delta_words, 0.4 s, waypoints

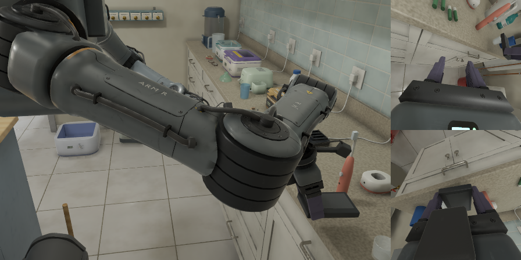R 274 479 599, 34 94 6, -5 -4 100, 74. L 150 516 881, 74 58 -35, -3 -50 -87, 50. Base. Camera 1435, 1 44 90, 100 -1 0

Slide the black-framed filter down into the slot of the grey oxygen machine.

R left 30 up 9 away 27 tipaway 15 cw 23 tipleft 10 close 10 L left 1 up 29 near 71 tipnear 27 ccw 18 tipleft 13 B500500500
